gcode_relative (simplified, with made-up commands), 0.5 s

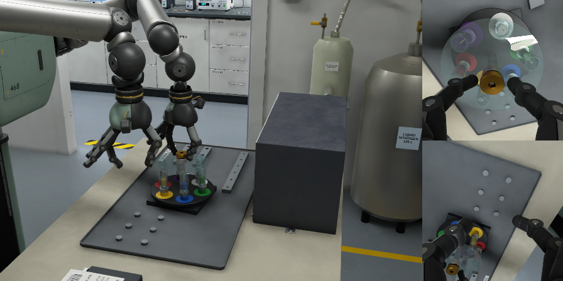R 558 -194 206, 0 0 -100, -91 -41 0, 49, tips 0 -34 144, 23 100 132, 0 32 146, -23 100 131. L 593 15 145, 0 0 -100, 93 -37 0, 36, tips 0 28 145, 23 -102 130, 0 -26 147, -23 -101 130. Base. Camera 1036 -1081 670, -29 88 -38, 95 31 0

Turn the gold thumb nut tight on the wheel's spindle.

T1 G91 G1 X0.0 Y0.0 Z0.0 A0.0 B0.0 C0.0 S49.1
T2 G91 G1 X-0.3 Y-0.2 Z0.6 A0.1 B0.0 C58.1 S35.7
